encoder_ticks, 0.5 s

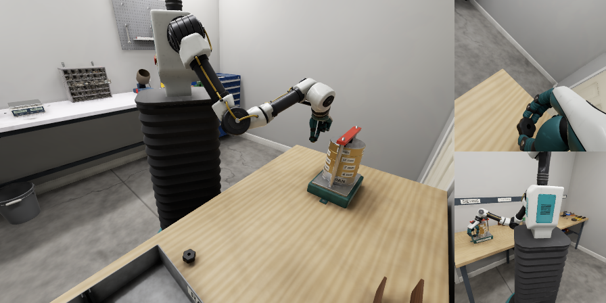R joints 20 25 96 47 -84 -33, 510 -302 143, 0 0 -100, 77 64 0, 25, tips 15 27 124, 24 67 125, 6 67 125, -10 41 57, -21 41 52. Torso joints 457. Base. Camera -82 -977 484, 25 86 -45, 96 -28 0
2272,2328,3141,2577,1089,1669,25,15,27,124,24,67,125,6,67,125,-10,41,57,-21,41,52,457,0,0,2048

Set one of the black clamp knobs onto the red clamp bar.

2474,2415,3001,2664,989,1639,10,18,52,115,22,54,122,6,55,121,-10,44,55,-21,41,52,457,0,0,2048
